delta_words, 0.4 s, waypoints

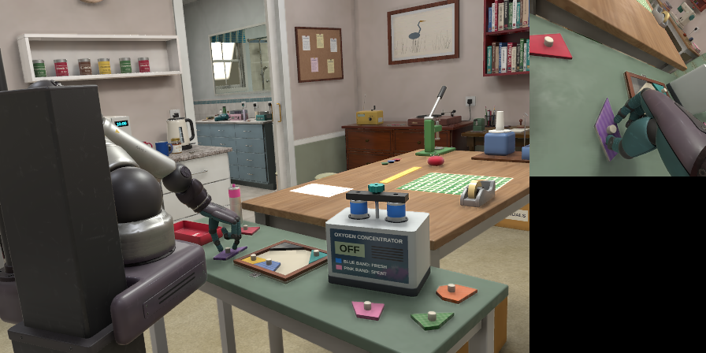R -137 423 1208, 0 100 0, 98 0 20, 12, tips 15 28 125, 15 66 126, 7 44 74, -10 41 66, -21 39 60. Camera 451, -2 19 98, 100 8 0

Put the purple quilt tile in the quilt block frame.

R left 1 down 4 close 6t500506500i500495500m500500500l500500499
